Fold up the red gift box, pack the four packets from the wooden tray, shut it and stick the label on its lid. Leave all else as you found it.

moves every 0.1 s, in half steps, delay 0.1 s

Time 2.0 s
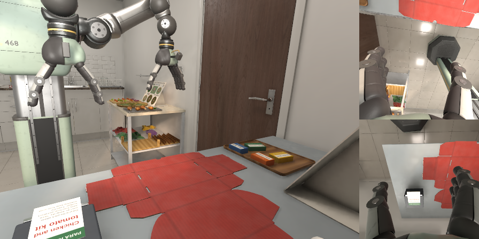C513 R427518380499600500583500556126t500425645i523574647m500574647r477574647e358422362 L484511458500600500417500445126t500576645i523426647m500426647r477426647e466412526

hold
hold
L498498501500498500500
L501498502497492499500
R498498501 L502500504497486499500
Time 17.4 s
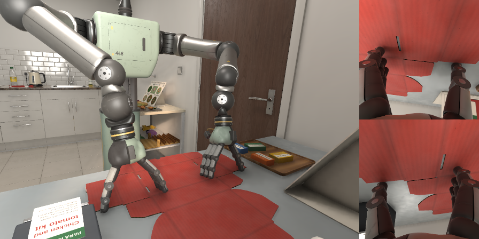C513 R471576369522596482585490551126t500423644i523574647m500574647r477574647e394462392 L537576405505596472588509546126t500577645i523426647m500426647r477426647e554473490

R465502563501498498500t500502501e458512496 L461504570t500496501
R467502559501498498500e464510497 L462504568501496503500
R470502554 L466504561
R476502544503500499500t500503501 L471504548
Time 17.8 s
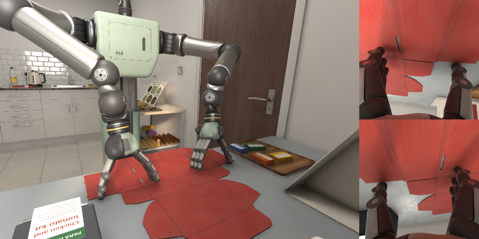C513 R465576380522596482584490553126t500423644i523574647m500574647r477574647e388463391 L530576417505596473588509547126t500577644i523426647m500426647r477426647e558473496

R482502531 L480504537500498504500t500496502e509498517
R490502517 L488504521e506498510
R495502509 L494504510
L497504505
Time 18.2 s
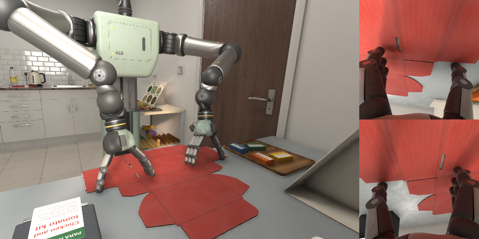C513 R461576386522596483584491553126t500424644i523574647m500574647r477574647e385463391 L526576424505596473588509547126t500576645i523426647m500426647r477426647e560473499

Rt500503502
R498498503 L502500501499496506500t500496501i500502500m500502500r500502500
R504478509503504499500 L516478489495484513500t500494500i500505500m500505500r500505500
R513460517504508500500t500503501 L534456474491468523500t500491500i500508500m500508500r500508500
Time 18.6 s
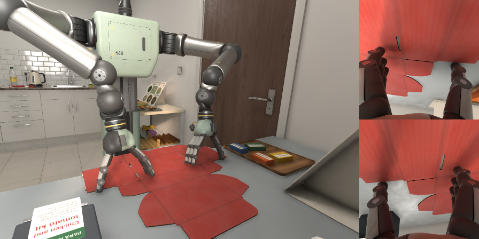C513 R461575387521596483585490552126t500425646i523574647m500574647r477574647e385462391 L527574423503596472585512551126t500573645i523428647m500428647r477428647e560472501

R524466542507516504500t500501500 L549450469488448532500t500490500i500510500m500510500r500510500
R530488567511524509500t500499499 L559458472485432540500t500497501i500501500m500501500r500501500
R534500579513526510500t500498499 L561464476482426545500t500490502i500505501m500505501r500505501
R534504579513528510500t500498499e576512513 L559468475482426545500t500502500i500501500m500501500r500501500e515510553
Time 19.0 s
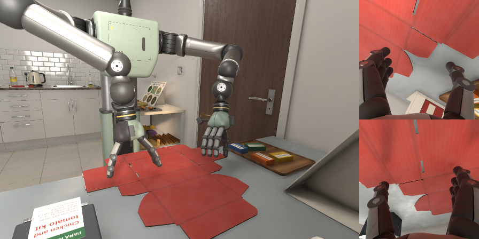C513 R467571399514598488592492538126t500426646i523574647m500574647r477574647e395462392 L539565416492592461546538580114t500566646i523434647m500434647r477434647e565473513

R532504580513528510500 L553474473483426544500t500499499i500504500m500504500r500504500
R531502577513526510500 L544482473483426544500t500500498i500503499m500503499r500503499
R529502576513526510500 L536496475492430549500t500498500i500499500m500499500r500499500
R529504573511526509500 L530506474498434555500t500488502i500505501m500505501r500505501
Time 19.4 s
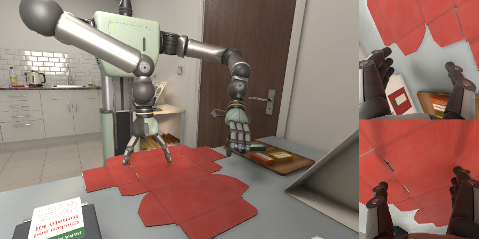C513 R474572416505600495598496518126t500425645i523574647m500574647r477574647e410466396 L550561410487583446483552584107t500564645i523439647m500439647r477439647e566477521

R524508561509522508500 L524518472500434558500t500500499i500501500m500501500r500500499
R517514545507516504500 L518528474500434558500t500499500i500501500m500501500r500501500
R508520526 L515532474501434557500t500492500i500504500m500504500r500504500e485542491
R499522509498502499500 L513528478500438554500t500502499i500499499m500499499r500499500
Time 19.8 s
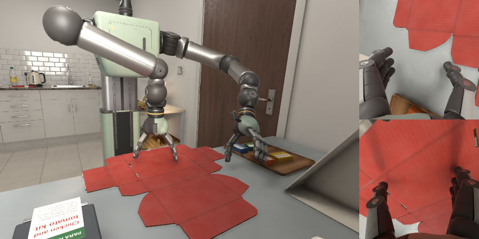C513 R479575426500600500600500505126t500425645i523574647m500574647r477574647e418471400 L555567404480576438426530561102t500560646i523441647m500441647r477440647e563486520

R495516504486500492500 L506514485501462533500
R494508506473500484500e503502502 L499506497500488512500
R492506509467498481500e510502506
R492510509467498478500e514506508 Li500499500m500499500
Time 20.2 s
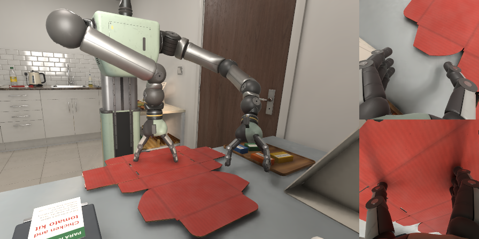C513 R478577427509598483599492506126t500423644i523574647m500574647r477574647e420471401 L556569402479573435414517547104t500562645i523440646m500440646r477440647e562489520

R491512507465500477500e520518514
R491516507467500478500t500502501e523526516 L495500497497500501500
R493516503480498486500 L477508484482504510500
Rt500503502 L456518472468506518500
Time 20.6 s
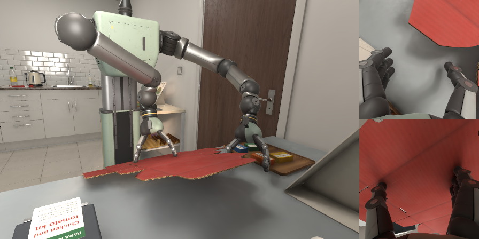C513 R478576428521591464598481509126t500423644i523575646m500574647r477574647e424473403 L555569402478571433414518547105t500562645i523439646m500439646r477440647e562490520

R498518496498500496500 L447522468465506519500
Rt500504502 L445518467470506515500
L445514467474504512500
R496518495504500498500t500505502 L446512470479504511500
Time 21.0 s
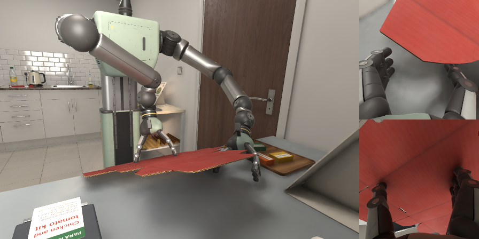C513 R478576428521590462598481510126t500422644i523575646m500574647r477574647e425473404 L544573395466550420414518547106t500562645i523439646m500439646r477440647e557500520

R498518492516500508500 L467500478
R502516489530502520500t500505502 L490490485496500502500
R504516489537502524500i500498501 L502484489
R503516490536502526500i500497502 L501484491
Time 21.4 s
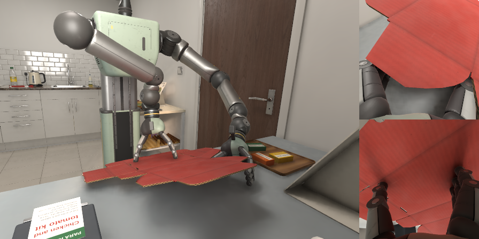C513 R478577427510597480599491507126t500424645i523576646m500575646r477574646e421472401 L539573390464543417414518547106t500562645i523439646m500439646r477440647e553505518

R503514490535502530500i500496502 L502480489
R502514492534502532500m500498501e527508516 L500476493
R499518497522502522500t500501500i500495502m500497501e531508518 L491450511e524474519
R495518504504500512500t500498499i500494502r500498501 L479426532
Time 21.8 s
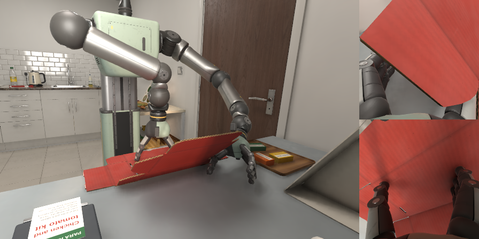C513 R479577426497600502600503506126t500427646i523576646m500575646r477575646e421471401 L539567389464542417414518547105t500562645i523439646m500439646r477440647e555503519

R491518507489500507500t500497499i500495502m500497501 L468428553
R494516506480494507500r500497501 L460436560
R499514495467474504500i500494502m500496502r500498501 L454450566
R502512485460456501500 L461474561t500502499
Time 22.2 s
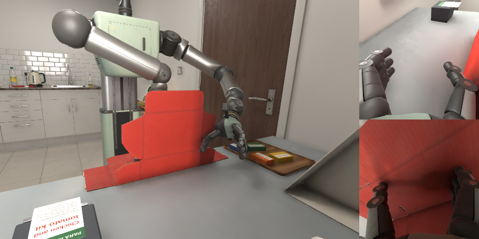C513 R480577425501599488599500511126t500424645i523577645m500574646r477573647e423470402 L531553402464542417414518547104t500561645i523439646m500439646r477440647e561497534

R503512488472466504500i500492503m500499501r500501500 L495500513t500503499
R499514497488484509500i500490505m500501500 L529526459
Ri500489505m500502499 L545542436e486516429
Ri500488505 L549552445
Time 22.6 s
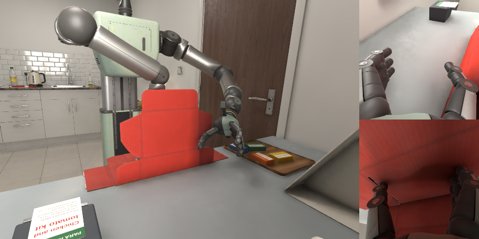C513 R481577423507597477597499526126t500424645i523578645m500573647r477574647e425469403 L535557398463543417414517547106t500563645i523439646m500439646r477440647e559498529

Ri500487505 L554554465504496498500t500501500
Ri500486505 L557558483508492495500t500499500
Ri500486505 L558556504515484490500
Ri500485505 L555552521523478488500
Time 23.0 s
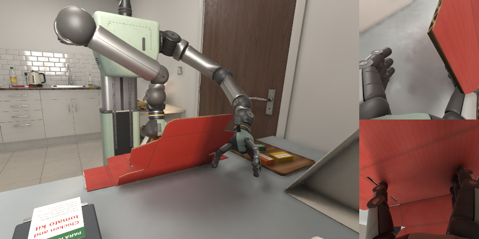C513 R481577423508597477597499526126t500424645i523577645m500574647r477574647e425469403 L547570393470549418411517543106t500563644i523439646m500439646r477440647e557501521

Ri500485505 L534530518517484491500
R493516503496498511500 L512508507508492495500
Ri500484506
hold
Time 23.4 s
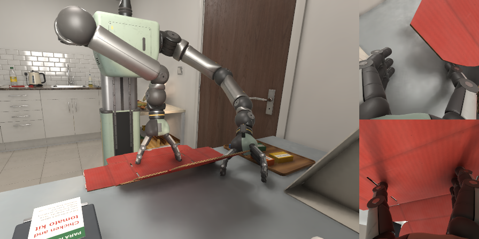C513 R481577423508597477597498526126t500424645i523576646m500574647r477574647e425469403 L552574395478556420409518538106t500563644i523439646m500439646r477440647e557501521

Ri500484506
Ri500483506
hold
Ri500482506 L498498499
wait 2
Ri500481506
hold
R486500501495494513500t500504500i500490502m500496500r500496500
R478470498496486514500t500507500i500490501m500493500r500493500
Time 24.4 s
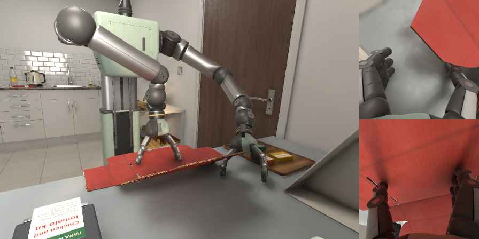C513 R481576423508597477597498526126t500424645i523575646m500574647r477574647e424468403 L552574395478556420409518538106t500563644i523439646m500439646r477440647e557501521

R458454484496468514500t500510500i500489500m500490500r500490500e481450484 L497498501
R433460464499442513500t500511500i500492499m500490500r500490500
R412476452503422514500t500509500i500491499m500489500r500489500
R409488450506416513500t500507500i500491500m500491500r500490500
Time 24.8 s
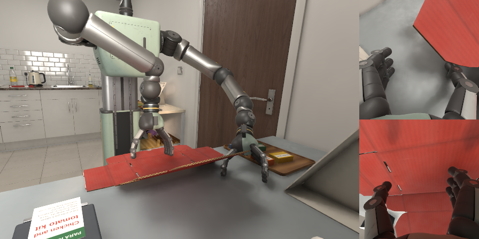C513 R470569418506598479583507555109t500435646i523561647m500562647r477562647e412458396 L552574395478556420409518538106t500563644i523439646m500439646r477440647e557500521

R414494449506416510500t500506500i500496500m500496500r500496500e392468470
R422500451506416506500t500506500i500497500m500497500r500497500e391472479
R428504452507416504500t500502500i500497500m500497500r500498500e393478488
R432510450508414502500t500496499i500500499m500499500r500500499e401486494
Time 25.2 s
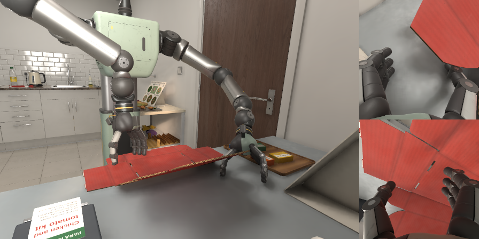C513 R453568407511599489534507594096t500442646i523555647m500556647r477556647e387451391 L552574395478556420409518538106t500563644i523439646m500439646r477440647e557500521

R436514450506414501500t500499499i500499500m500499500r500499500e409506500
R439516450507414500500t500502499e412530503
R446522458506426501500t500511500i500495500m500495500r500495500e430546505
R458532465504444500500t500503500i500501500m500499500r500499500e457550505 Le498502492
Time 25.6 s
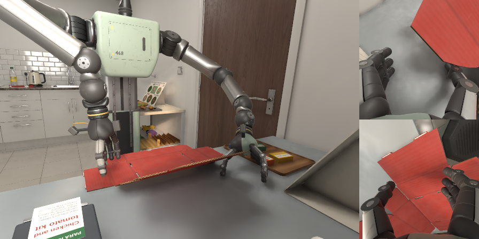C513 R439572397513599502472502596095t500442645i523554647m500554647r477555647e368456392 L552574395478556420409518538106t500563644i523439646m500439646r477440647e557500521

R473538479503462502500i500501500e484548504
R490538494500482500500m500502500r500502500e502536501
R495534501 L487488495493508503500
L458466477480522509500
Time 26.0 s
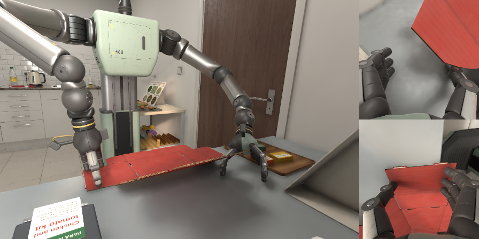C513 R436577393511599508451499587091t500445645i523556644m500553647r477554647e367462392 L551574395477556420409518538106t500563644i523439646m500439646r477440647e557501521

R492532502i500497503 L436442474477526512500
Rt500499500 L428434496486518508500e511488513
Rt500498500 L432430527493508503500t500500501e522478546
Rt500497500i500495504 L435434554e525476568
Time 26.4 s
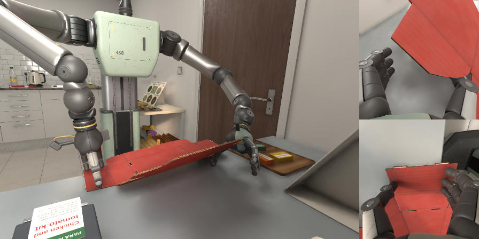C513 R436577392510599507451499587090t500446645i523558644m500554647r477554647e368462392 L539561393462544418415518549106t500562645i523439646m500439646r477440647e559498524

Ri500494504 L437450574e520480580
Rt500496500i500493505 L437470586e514482583
L440496588e508486577
R491532504499502495500i500492504 L445522584
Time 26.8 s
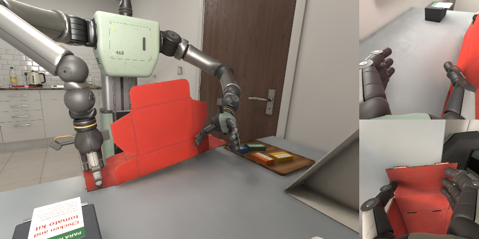C513 R436577392510599508450498586091t500445645i523557645m500554647r477554647e368462392 L528552407462543418415518549105t500561646i523439646m500439646r477440647e562495538

Ri500491504 L456540567t500502499
R492530505i500490504 L471552541
L484556519
Ri500489503 L490550506
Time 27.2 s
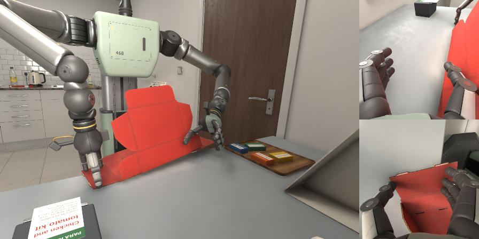C513 R435577392508599509449497586093t500443645i523558646m500554647r477554647e369462392 L520561422461543419415518550105t500562645i523439646m500439646r477440647e560497548

Rt500499501i500494503 L496540500
Rt500504501i500496501m500498500r500498500 L497530498t500501499
Rt500508501m500497500r500496500 L499526497500500500500t500501499
Rt500510500i500494501m500496500r500495500 L501524498
